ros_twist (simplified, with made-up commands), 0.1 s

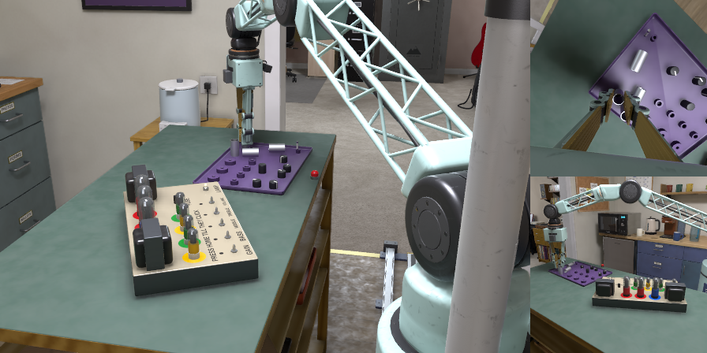R 844 -687 54, 0 0 -100, -75 67 0, 25. Base. Camera -98 750 595, 48 -80 -37, -86 -52 -1

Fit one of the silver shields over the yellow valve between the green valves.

twist: {linear: {x: 0.000, y: 0.012, z: 0.132}, angular: {x: 0.00, y: 0.00, z: 0.00}}
gripper: {position: 0.000}
cmd_vel: {linear: {x: 0.000, y: 0.000}, angular: {z: 0.00}}
